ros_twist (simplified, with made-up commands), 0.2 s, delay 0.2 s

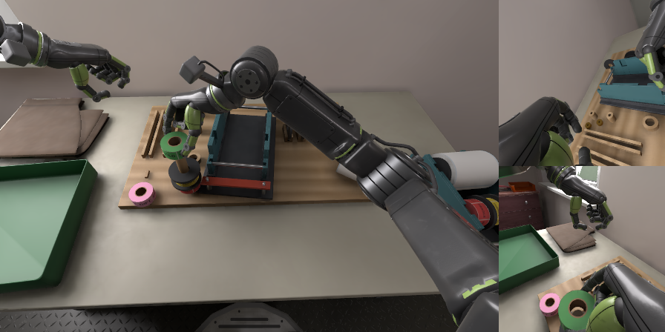R 444 154 188, -37 42 -83, 74 67 1, 34, tips 15 12 124, 15 77 125, 6 45 63, -10 43 56, -22 41 51. L 567 305 220, 7 -18 -98, -70 69 -18, 11, tips 17 -28 106, 18 -66 107, 6 -43 74, -10 -40 66, -21 -39 59. Base. Head 0 52. Camera 98 2 545, 62 0 -79, 0 -100 0

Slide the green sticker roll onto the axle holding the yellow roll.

right_twist: {linear: {x: 0.000, y: -0.001, z: -0.057}, angular: {x: 0.00, y: 0.00, z: 0.00}}
right_gripper: {position: 0.019}
right_thumb: {thumb_x: 0.000, thumb_y: 0.000, thumb_z: 0.000}
right_index: {index_x: 0.000, index_y: 0.000, index_z: 0.000}
right_middle: {middle_x: 0.000, middle_y: 0.000, middle_z: 0.000}
right_ring: {ring_x: 0.000, ring_y: 0.000, ring_z: 0.000}
right_little: {little_x: 0.000, little_y: 0.000, little_z: 0.000}
left_twist: {linear: {x: 0.000, y: 0.000, z: 0.000}, angular: {x: 0.00, y: 0.00, z: 0.00}}
left_gripper: {position: 0.012}
left_thumb: {thumb_x: 0.000, thumb_y: 0.000, thumb_z: 0.000}
left_index: {index_x: 0.000, index_y: 0.000, index_z: 0.000}
left_middle: {middle_x: 0.000, middle_y: 0.000, middle_z: 0.000}
left_ring: {ring_x: 0.000, ring_y: 0.000, ring_z: 0.000}
left_little: {little_x: 0.000, little_y: 0.000, little_z: 0.000}
cmd_vel: {linear: {x: 0.000, y: 0.000}, angular: {z: 0.00}}
head: {pan: 0.00, tilt: 0.00}
